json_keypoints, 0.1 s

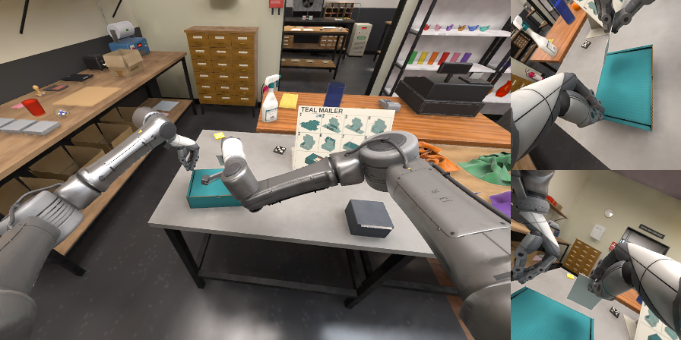R 699 138 217, 61 24 -76, 77 8 64, 0, tips 17 42 133, 24 54 135, 6 54 135, -11 49 131. L 713 295 141, -13 12 -98, -72 68 17, 0, tips 17 -44 134, 25 -55 135, 7 -54 135, -11 -55 131. Base. Head 3 42. Camera 141 6 664, 73 4 -68, 5 -100 0
{"right": {"points": [625.8, 110.2, 308.0, 690.9, 137.6, 210.5, 706.2, 139.3, 223.2], "thumb": [17.2, 42.2, 133.4], "index": [24.1, 54.1, 134.8], "middle": [6.3, 54.3, 134.6], "ring": [-10.9, 49.5, 130.7]}, "left": {"points": [728.0, 280.7, 258.8, 705.4, 301.6, 142.4, 719.7, 288.1, 138.9], "thumb": [17.5, -44.2, 134.4], "index": [25.2, -54.9, 135.3], "middle": [6.7, -54.1, 135.2], "ring": [-11.0, -55.5, 130.8]}, "base": [0.0, 0.0, 0.000], "head": [0.051, 0.740]}

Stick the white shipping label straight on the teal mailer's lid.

{"right": {"points": [633.1, 134.1, 308.7, 698.4, 162.3, 211.6, 713.7, 164.1, 224.4], "thumb": [12.2, 55.2, 128.4], "index": [22.9, 46.2, 131.5], "middle": [5.8, 49.9, 132.6], "ring": [-10.9, 49.4, 130.6]}, "left": {"points": [728.0, 280.3, 258.7, 705.4, 301.3, 142.3, 719.7, 287.8, 138.8], "thumb": [17.4, -47.7, 132.7], "index": [23.9, -52.5, 134.4], "middle": [6.3, -52.7, 134.0], "ring": [-11.0, -55.4, 130.9]}, "base": [-0.1, 0.0, 0.000]}
